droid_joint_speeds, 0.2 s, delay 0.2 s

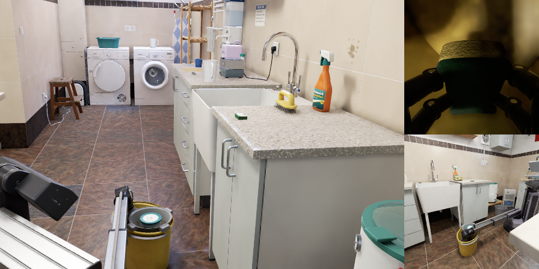R joints -44 270 301 -18 -92 -83, 856 664 122, 18 -25 -95, -56 77 -30, 38, tips 18 -25 148, 18 29 148, -18 27 147, -18 -26 147. Torso joints 27. Camera -434 -616 1251, 79 53 -29, 56 -83 3

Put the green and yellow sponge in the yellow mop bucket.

[0.00, 0.000, 0.000, 0.00, 0.00, 0.00, 0.82, 0.000, -0.007, 0.001, 0.000, 0.000, 0.000, 0.000, 0.005, 0.002, 0.000, 0.000, 0.000, 0.000]
